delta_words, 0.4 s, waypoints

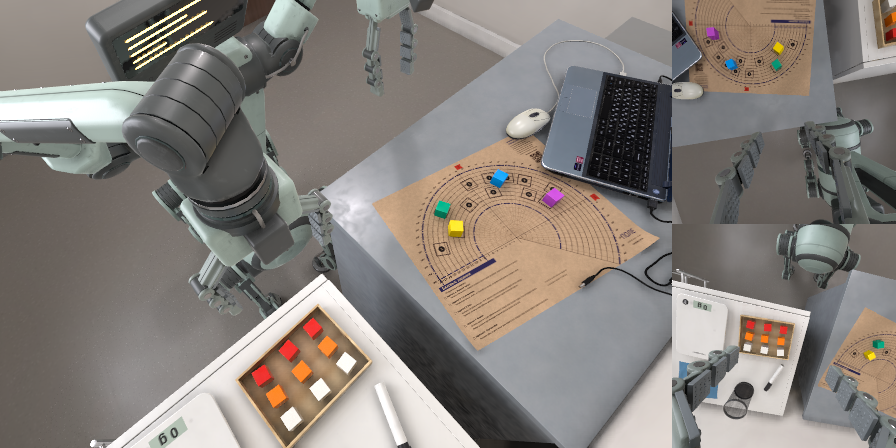R -99 388 165, 0 100 0, 77 0 64, 116. L 63 409 533, 9 99 -9, -74 1 -67, 62. Camera 663, -7 86 50, 100 8 0

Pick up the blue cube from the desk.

R right 0 L right 124 down 105 near 11 tipnear 11 ccw 5 tipright 11 close 12
